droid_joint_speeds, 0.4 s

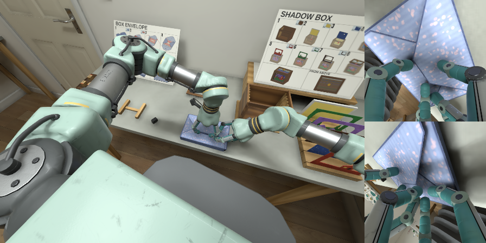R joints 74 26 -97 95 -88 54 -5, 442 48 44, -19 65 -74, -73 -59 -33, 11, tips 0 -14 146, 12 7 147, -12 6 147. L joints 88 29 -106 109 -125 89 66, 448 113 42, 0 0 -100, 98 19 0, 47, tips 0 32 147, 27 -16 147, -27 -16 147. Torso joints 358. Base. Head 29 53. Camera 91 36 584, 52 29 -81, 48 -88 0

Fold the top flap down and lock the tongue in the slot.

[0.00, 0.00, 0.00, 0.00, 0.00, 0.00, 0.00, 0.91, 0.000, 0.000, 0.000, 0.000, 0.000, 0.000, 0.000, 0.000, 0.000, -0.02, -0.01, 0.03, -0.08, 0.13, 0.01, -0.11, 0.67, 0.000, 0.000, 0.000, 0.000, 0.000, 0.000, 0.000, 0.000, 0.000, 0.000, 0.000, 0.000, 0.000, 0.00, 0.00]
